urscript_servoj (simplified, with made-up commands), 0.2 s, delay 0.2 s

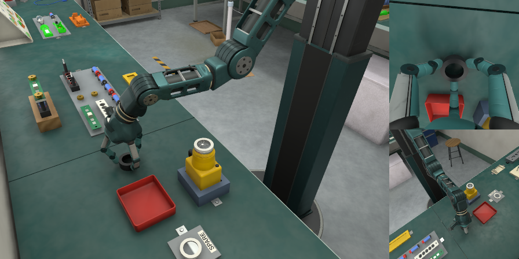R joints 1 28 64 -18 -55 -152, 599 -40 23, 0 0 -100, -91 41 0, 51, tips 0 -34 152, 30 17 152, -28 16 152. Torso joints 731. Base. Camera 745 609 636, -39 -68 -62, -87 49 1
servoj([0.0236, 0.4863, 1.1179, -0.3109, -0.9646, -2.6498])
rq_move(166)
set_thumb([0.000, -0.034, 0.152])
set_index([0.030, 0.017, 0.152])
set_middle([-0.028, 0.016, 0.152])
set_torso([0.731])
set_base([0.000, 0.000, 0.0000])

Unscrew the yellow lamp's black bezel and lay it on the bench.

servoj([0.0212, 0.4869, 1.1258, -0.3228, -0.9788, -2.6302])
rq_move(160)
set_thumb([0.000, -0.037, 0.152])
set_index([0.032, 0.019, 0.152])
set_middle([-0.030, 0.018, 0.152])
